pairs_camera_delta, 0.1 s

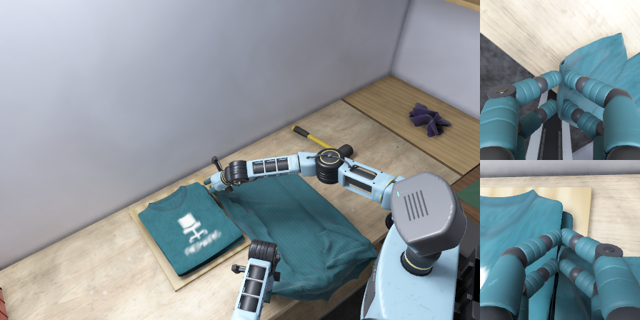R -114 100 1434, -50 27 82, 73 -37 57, 0, tips 19 -3 131, 19 6 133, -19 6 130, -19 -7 130. L 71 402 1118, 5 71 71, 21 -70 68, 0, tips 18 10 129, 19 -6 127, -19 -8 128, -19 7 128. Base. Camera 2049, -5 -71 -71

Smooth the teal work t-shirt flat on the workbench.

R: position x=+2 y=-3 z=-1 grip=+1 thumb thumb_x=+0 thumb_y=+24 thumb_z=-17 index index_x=+0 index_y=-37 index_z=-28 middle middle_x=+0 middle_y=-30 middle_z=-21 ring ring_x=+0 ring_y=+31 ring_z=-22 | L: position x=+4 y=-6 z=-4 rotation rx=+0.0 ry=+0.8 rz=+0.7 thumb thumb_x=+1 thumb_y=-19 thumb_z=-10 index index_x=+0 index_y=+24 index_z=-15 middle middle_x=+0 middle_y=+26 middle_z=-16 ring ring_x=+0 ring_y=-26 ring_z=-16 | base forward=+0 left=+0 turn_left=+0.0
